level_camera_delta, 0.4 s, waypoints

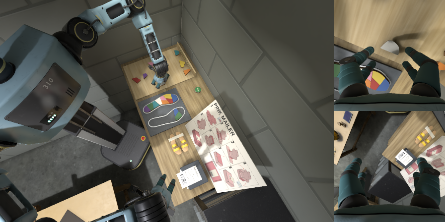R -54 618 -86, 0 100 0, 45 0 89, 112, tips 19 -66 131, 19 66 131, -19 66 131, -19 -66 131. L -89 896 562, -9 97 22, 65 -11 75, 64, tips 19 40 131, 19 -40 131, -19 -40 131, -19 40 131. Base. Camera 975, -5 93 36, 100 5 0

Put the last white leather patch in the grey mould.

R500500500500500500500 L492517536504551519501t500500500i500500500r500500500 B500500500
